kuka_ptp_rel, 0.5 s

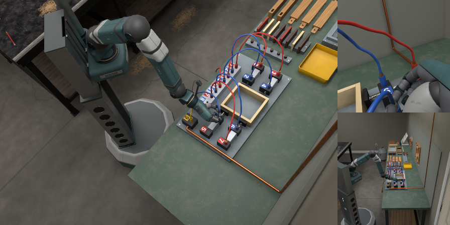R joints 46 52 114 -46 65, 516 -420 910, 79 -3 -61, -4 -100 0, 0, tips 18 33 105, 19 53 107, 7 44 73. Torso joints 695. Base. Camera 327 -1014 2100, -3 50 -87, 96 -22 -16

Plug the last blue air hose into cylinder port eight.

PTP_REL {A1 -0.15, A2 3.36, A3 -1.76, A4 -1.59, A5 -0.06}
SET_thumb({thumb_x 1.1, thumb_y 6.9, thumb_z -3.3})
SET_index({index_x 1.1, index_y -4.9, index_z -2.3})
SET_middle({middle_x 0.1, middle_y 0.1, middle_z -3.8})
